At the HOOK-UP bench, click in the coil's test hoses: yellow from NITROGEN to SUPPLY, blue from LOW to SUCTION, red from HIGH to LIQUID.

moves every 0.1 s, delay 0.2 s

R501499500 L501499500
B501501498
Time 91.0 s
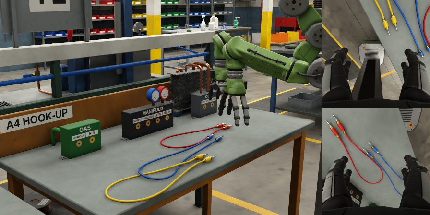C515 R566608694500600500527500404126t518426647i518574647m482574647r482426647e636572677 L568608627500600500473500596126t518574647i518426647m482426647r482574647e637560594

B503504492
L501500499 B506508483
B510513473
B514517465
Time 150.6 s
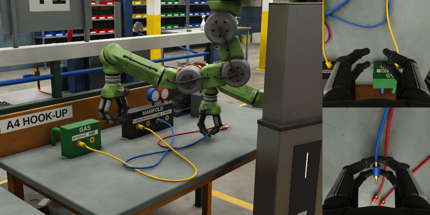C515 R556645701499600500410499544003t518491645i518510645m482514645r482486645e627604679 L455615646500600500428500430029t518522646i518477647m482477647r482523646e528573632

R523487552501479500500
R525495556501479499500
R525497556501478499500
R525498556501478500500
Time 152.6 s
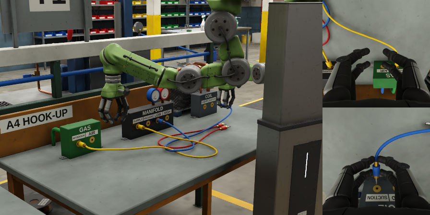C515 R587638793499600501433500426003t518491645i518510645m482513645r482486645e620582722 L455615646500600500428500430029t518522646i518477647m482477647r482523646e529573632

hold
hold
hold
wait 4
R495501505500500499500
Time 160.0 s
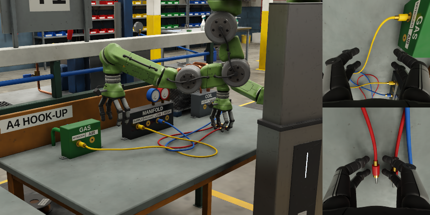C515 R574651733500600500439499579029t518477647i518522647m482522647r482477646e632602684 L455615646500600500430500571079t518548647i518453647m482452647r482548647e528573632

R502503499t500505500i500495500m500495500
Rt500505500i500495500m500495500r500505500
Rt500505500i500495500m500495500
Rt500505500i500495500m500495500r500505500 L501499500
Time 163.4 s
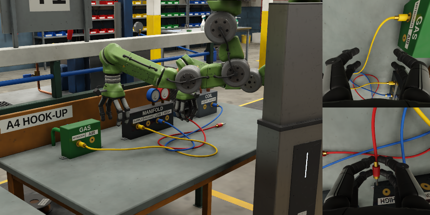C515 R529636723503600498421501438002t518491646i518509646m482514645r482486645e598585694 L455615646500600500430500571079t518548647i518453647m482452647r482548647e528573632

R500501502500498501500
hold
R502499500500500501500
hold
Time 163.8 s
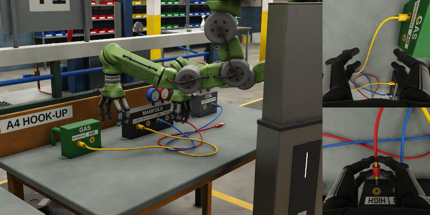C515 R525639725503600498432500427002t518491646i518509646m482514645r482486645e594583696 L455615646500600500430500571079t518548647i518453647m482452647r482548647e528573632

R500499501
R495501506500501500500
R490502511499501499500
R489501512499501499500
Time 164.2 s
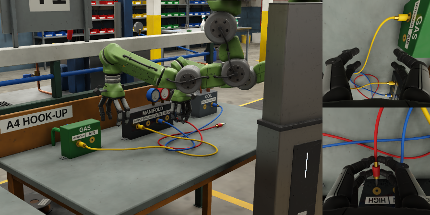C515 R525639726503600498432500427002t518491646i518509646m482514645r482486645e594583696 L455615646500600500430500571079t518548647i518453647m482452647r482548647e528573632

R489500511
R491500508
R494498507
R498498504
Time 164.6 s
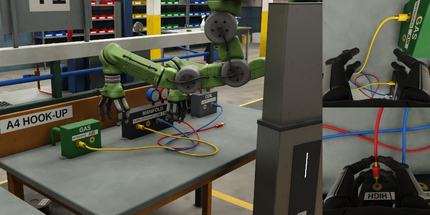C515 R520640730504600496431500427002t518491646i518509646m482514645r482486645e588579700 L455615646500600500430500571079t518548647i518453647m482452647r482548647e528573632

hold
R501499500
hold
hold
R498499503
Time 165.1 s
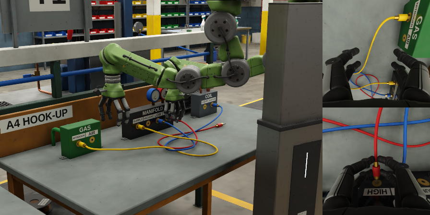C515 R518639732504600496431500427002t518491646i518509646m482514645r482486645e586577701 L455615646500600500430500571079t518548647i518453647m482452647r482548647e528573632

R495498506
R493498508
R491498510
R491498510
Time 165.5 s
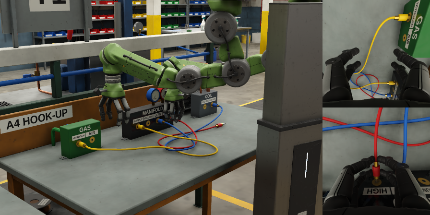C515 R517639733504600496431500427002t518491646i518509646m482514645r482486645e585576702 L455615646500600500430500571079t518548647i518453647m482452647r482548647e528573632

R491496511
R490496512
R491498510
hold
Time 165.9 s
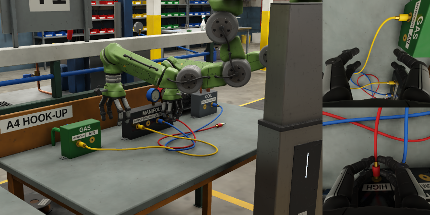C515 R515639735504600496431500428002t518491646i518509646m482514645r482486645e581572704 L456615645500600500430500571079t518548647i518453647m482452647r482548647e528573632

hold
hold
hold
R498497504
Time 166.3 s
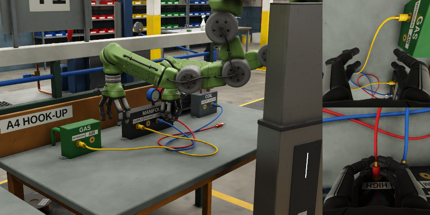C515 R514640736504600496431500428002t518491646i518509646m482513645r482486644e580571705 L455615646500600500430500571079t518548647i518453647m482452647r482548647e528573632

R500497502
R502497500
R503497499
hold
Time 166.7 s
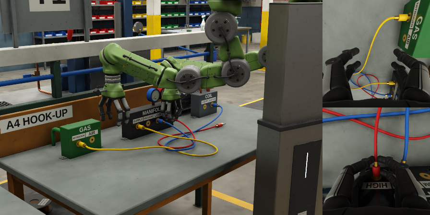C515 R514640736504600496431500428002t518491646i518509646m482513645r482486644e581572705 L455615646500600500430500571079t518548647i518453647m482452647r482548647e528573632

hold
hold
Rt500534476i500454462m500454465r500544468
R501498500t500517490i500473483m500472485r500527486
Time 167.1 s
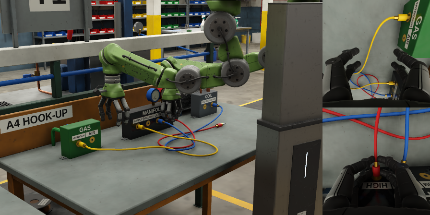C515 R514640736504600497431500427002t518491646i518509646m482514645r482486645e582573704 L455615646501600500430501571079t518548647i518453647m482452647r482548647e528573632

R501498501t500495499i500502497m500498498r500502499
R501498501t500487501i500513500m500509501r500492502
Rt500485501i500515501m500509501r500490502
Rt500489502m500509501r500490502
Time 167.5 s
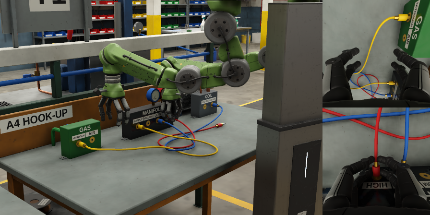C515 R514639736504600497431500427006t518489645i518511645m482516646r482485645e582573704 L455615646500600500430500571079t518548647i518453647m482452647r482548647e528573632

Rt500497501i500505501m500504501r500496501
Rt500501500i500500501r500500499
R502498498i500499500r500502499
R507490494
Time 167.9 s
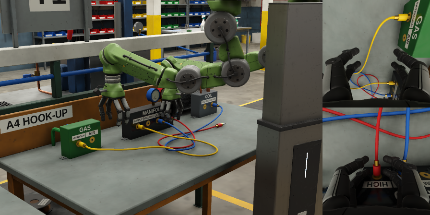C515 R514639736504600497431500427032t518476647i518524646m482524647r482476647e581573704 L455615646500600500430500571079t518548647i518453647m482452647r482548647e528573632

R515481490499501500500m500499500
R530475489500508500500
R543475492500517499500
R552483501500530498500
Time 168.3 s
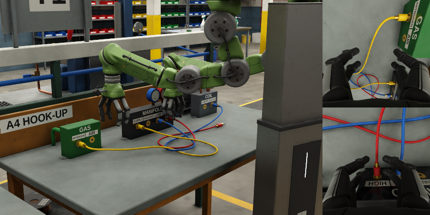C515 R518634733503600496430499429029t518477646i518522646m482524647r482477646e584575703 L455615646501600500430501571079t518548647i518453647m482452647r482548647e528573632

R554493511500542498500e537512496 Le499501500
R554500517501548498500
R554502519501549498500
R555505518501549498500
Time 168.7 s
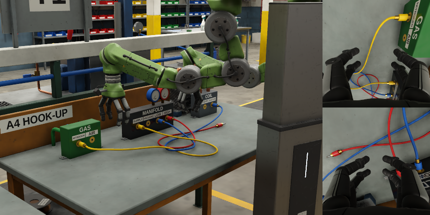C515 R539628735502600496405500469029t518477646i518522646m482523647r482478646e600582699 L455615646500600500430500571079t518548647i518453647m482452647r482548647e528573632

R555506517502548499500
R553511515502548499500
R549516512502545499500
R537517507501535499500
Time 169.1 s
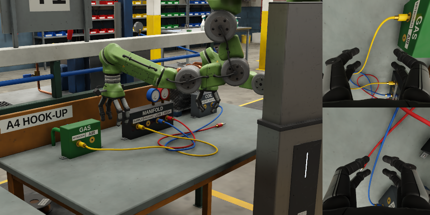C515 R560630743500600498407501537029t518477646i518522646m482523647r482478646e615589697 L455615646501600500430500571079t518548647i518453647m482452647r482548647e528573632

R524514504501524499500
R512508502501512499500
hold
hold
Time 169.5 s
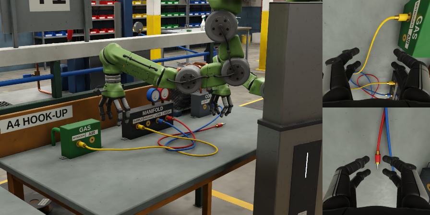C515 R574636746500600499433500574029t518477646i518522646m482523647r482478646e624596693 L455615646500600500430500571079t518548647i518453647m482452647r482548647e528573632

R501499499500500500500
R501501499
R497510499
R494520498501499500500
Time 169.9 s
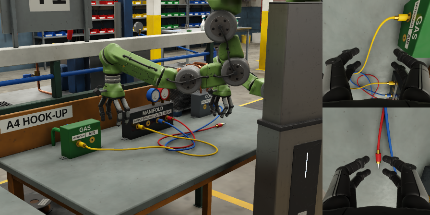C515 R574637746500600499434500575029t518477646i518522646m482523647r482478646e625596692 L455615646500600500430500571079t518548647i518453647m482452647r482548647e528573632

R493526498
R494527498
R497522499
R500515499
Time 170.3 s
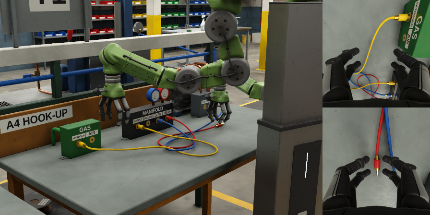C515 R572644745501600500433500575029t518477646i518522646m482523647r482478646e625599692 L455615646500600500430500571079t518548647i518453647m482452647r482548647e528573632

hold
Rm500499500
hold
Rt500503500i500498500m500497500r500502500
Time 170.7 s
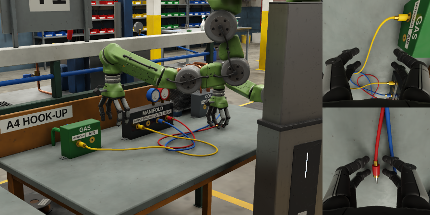C515 R571651745500600500433500575029t518477646i518522646m482523647r482478646e625601691 L455615646500600500430500571079t518548647i518453647m482452647r482548647e528573632

R502502500t500505500i500496500m500495500r500504500
Ri500496500m500495500
R502502499t500505500i500496500m500495500r500504500
Rt500505500i500496500m500495500r500504500
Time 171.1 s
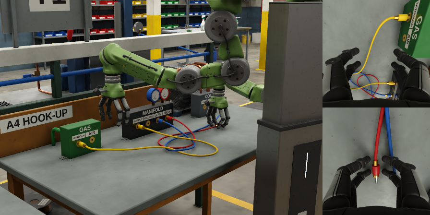C515 R571651745500600501433499575024t518481646i518520646m482521647r482480646e625601691 L455615646500600500430500571079t518548647i518453647m482452647r482548647e528573632

Rt500505500i500496500m500495500
Rt500505500i500496500m500495500r500504500
Rt500505500i500496500m500499500r500499500
Rt500505500i500496500
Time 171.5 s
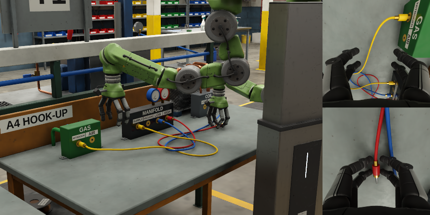C515 R571651745500600501433500574014t518486646i518516646m482516647r482483646e625601691 L455615646500600500430500571079t518548647i518453647m482452647r482548647e528573632

Rt500502500i500496500m500501500
Rt500499500i500496500
Ri500498500
Rt500515493i500479490m500478490r500521491
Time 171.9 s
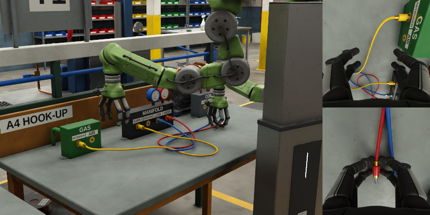C515 R571651745500600500433500574007t518489647i518513647m482516647r482482646e625601691 L455615646500600500430500571079t518548647i518453647m482452647r482548647e528573632

Rt500529483i500462474m500460475r500540476
Rt500538472i500452457m500450459r500550460
Rt500537473i500452458m500451460r500548462
hold
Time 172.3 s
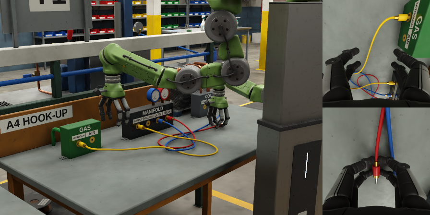C515 R571651745500600500433500575003t518491645i518510646m482514645r482486645e625601691 L455615646500600500430500571079t518548647i518453647m482452647r482548647e528573632

hold
hold
Rt500535474
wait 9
R502494500500493500500
R503487501500486500500
R503478505500478500500
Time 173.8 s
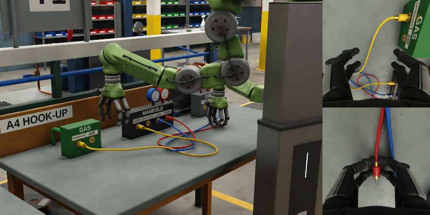C515 R571651745500600500433500575002t518492645i518510645m482514645r482486645e625601691 L455615646500600500430500571079t518548647i518453647m482452647r482548647e528573632

R504473509500472500500
R506472516500467500500
R508476521500466500500
R510484527500466500500
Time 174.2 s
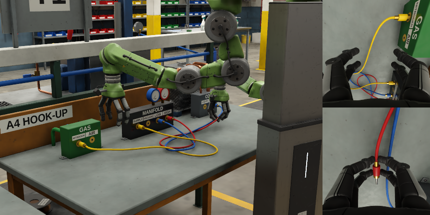C515 R572643747500600501414499552002t518492645i518510645m482514645r482486645e624598693 L455615646500600500430500571079t518548647i518453647m482452647r482548647e528573632

R511490530500466499500
R512494532500465499500
R512495532500465500500
R511497532500465500500
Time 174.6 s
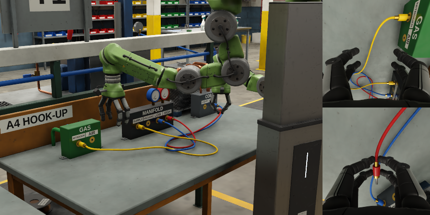C515 R576636760500600500400500499002t518492645i518510645m482514645r482486645e622593699 L455615646500600500430500571079t518548647i518453647m482452647r482548647e528573632

R508499532501466500500
R502503530501467500500r500547463
R496506527500469500500
R494507519500476500500
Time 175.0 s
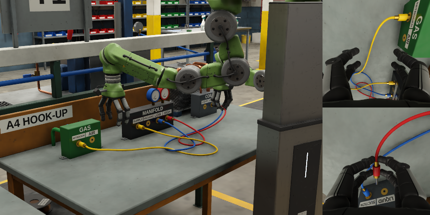C515 R579635773500600500413500451002t518492645i518510645m482514645r482486645e620588708 L455615646500600500430500571079t518548647i518453647m482452647r482548647e528573632

R494506511501484501500
R496503504501492501500
hold
hold
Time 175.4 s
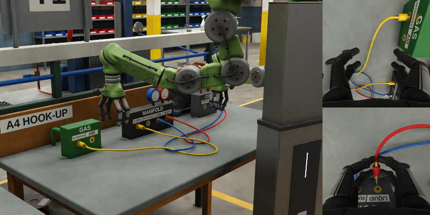C515 R576638781500600499432500427002t518492645i518510645m482514645r482486645e617585715 L455615646500600500430500571079t518548647i518453647m482452647r482548647e528573632

hold
hold
hold
hold
hold
